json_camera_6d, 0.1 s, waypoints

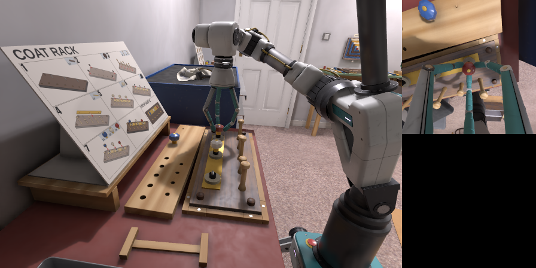R 64 -25 746, -3 91 42, 81 -23 54, 29, tips 0 -22 199, 17 11 199, -18 11 199. Base. Camera 362, 3 -91 -42
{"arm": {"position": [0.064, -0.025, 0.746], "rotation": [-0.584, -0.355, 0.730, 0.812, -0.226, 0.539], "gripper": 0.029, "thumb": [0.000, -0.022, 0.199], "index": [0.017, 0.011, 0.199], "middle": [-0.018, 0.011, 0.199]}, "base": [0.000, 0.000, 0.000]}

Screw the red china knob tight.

{"arm": {"position": [0.063, -0.026, 0.746], "rotation": [0.167, -0.407, 0.898, 0.986, 0.095, -0.140], "gripper": 0.015, "thumb": [0.000, -0.005, 0.194], "index": [-0.004, -0.004, 0.190], "middle": [0.005, -0.004, 0.189]}, "base": [0.000, -0.001, 0.000]}
